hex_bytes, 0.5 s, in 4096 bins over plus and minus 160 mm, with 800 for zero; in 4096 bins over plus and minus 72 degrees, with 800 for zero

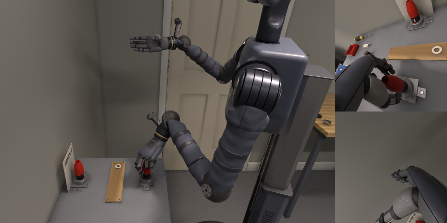R -97 225 1080, -52 -17 -83, -85 20 49, 96, tips 15 -12 123, 21 106 124, 4 106 125, -13 107 122, -28 104 102. L -44 665 746, 0 100 0, 72 0 70, 45, tips 15 -17 125, 23 -76 125, 6 -76 125, -10 -40 66, -22 -39 60. Base. Camera 741, 3 47 88, 100 -6 0

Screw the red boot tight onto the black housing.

8008008008008008000008008008008008008008008008008008008008008008008008008008018007F7A457FF7B480080083780080083E801800800800800800800800800800
